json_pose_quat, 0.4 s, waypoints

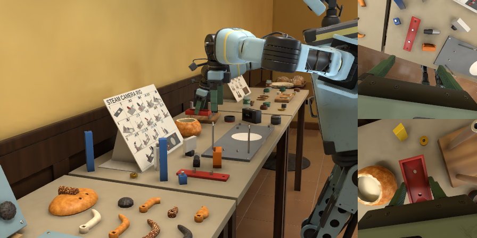R 630 -333 941, 26 -1 -96, -11 -99 -2, 55. L 420 305 1103, 0 0 -100, 0 -100 0, 110. Base. Camera 170 1707 1376, 26 -94 -22, -96 -26 -2
{"right": {"position": [0.630, -0.333, 0.941], "rotation": [0.003, -0.990, 0.056, -0.133], "gripper": 0.055}, "left": {"position": [0.420, 0.305, 1.103], "rotation": [0.001, 1.000, 0.000, 0.001], "gripper": 0.110}, "base": [0.000, 0.000, 0.000]}

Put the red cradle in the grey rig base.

{"right": {"position": [0.564, -0.212, 1.001], "rotation": [0.001, -0.990, 0.060, -0.129], "gripper": 0.045}, "left": {"position": [0.420, 0.306, 1.103]}}
